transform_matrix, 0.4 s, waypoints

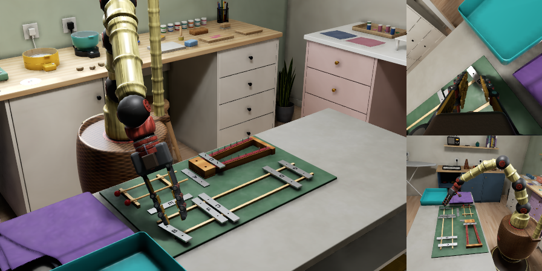R 733 -242 72, 52 4 -85, -49 -81 -34, 34. Base. Camera 1610 -793 789, -72 54 -44, 60 80 -1
matrix: 0.703 -0.486 0.520 0.733 -0.589 -0.807 0.042 -0.242 0.399 -0.335 -0.853 0.072; gripper: 0.034
base: 0.000 0.000 0.000

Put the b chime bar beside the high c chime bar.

matrix: 0.301 -0.854 0.425 0.731 -0.948 -0.318 0.032 -0.243 0.108 -0.412 -0.905 0.070; gripper: 0.035
